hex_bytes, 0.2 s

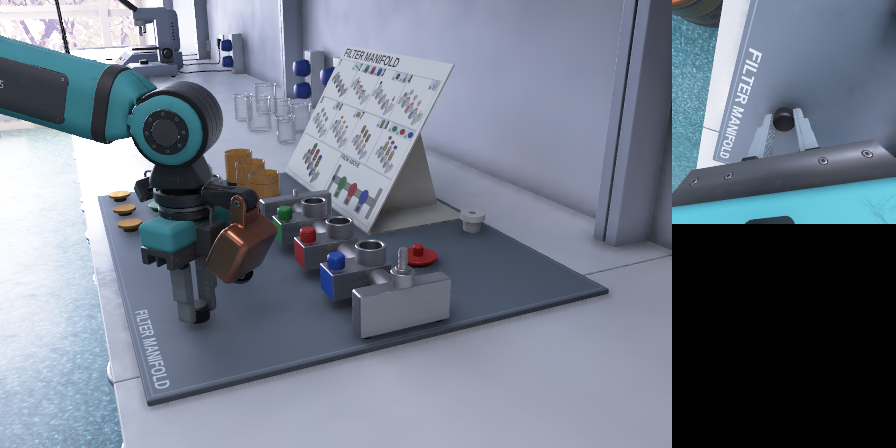R -175 361 697, 0 100 0, 49 0 87, 27. Base. Camera 391, -1 35 94, 100 2 0

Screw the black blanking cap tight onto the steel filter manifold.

80C8007B7800800800FE3800800800
